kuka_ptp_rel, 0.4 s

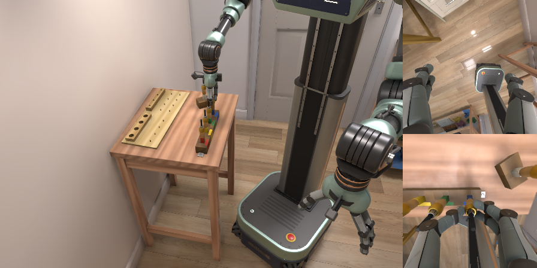R joints -44 33 118 24 -72 163, 178 -351 113, -3 -2 -100, -84 -54 4, 14, tips 0 -17 144, 12 14 146, -12 15 146. L joints 22 15 86 15 -108 89, 524 335 253, 0 0 -100, 0 -100 0, 126, tips 0 75 145, 12 -74 147, -12 -74 147. Torso joints 922. Base. Camera 972 410 850, -52 -56 -65, -69 72 -6

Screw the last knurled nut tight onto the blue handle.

R: PTP_REL {A1 -1.09, A2 -0.07, A3 0.66, A4 -1.12, A5 1.11, A6 -34.37}
R: GRIP(20.6)
R: SET_thumb({thumb_x 0.0, thumb_y -2.7, thumb_z 0.2})
R: SET_index({index_x 0.0, index_y 1.9, index_z 0.1})
R: SET_middle({middle_x 0.0, middle_y 1.9, middle_z 0.1})
L: PTP_REL {A1 -0.08, A2 0.06, A3 0.11, A4 0.09, A5 -0.01, A6 0.03}
